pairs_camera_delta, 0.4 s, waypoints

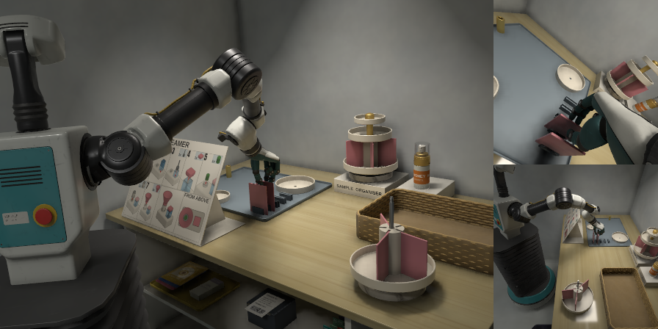R 59 60 1548, 9 96 28, 68 -27 68, 15, tips 15 32 124, 24 62 125, 6 62 125, -10 40 66, -22 39 60. Base. Camera 1399, -9 -96 -28

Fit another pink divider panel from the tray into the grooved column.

position x=+0 y=+1 z=+0 rotation rx=+0.1 ry=+0.0 rz=+0.0 grip=-2 thumb thumb_x=+0 thumb_y=+4 thumb_z=+0 index index_x=-1 index_y=-3 index_z=-1 middle middle_x=+0 middle_y=-3 middle_z=-2 ring ring_x=+0 ring_y=+0 ring_z=+0 little little_x=+1 little_y=+0 little_z=-1 | base forward=+0 left=+0 turn_left=+0.0
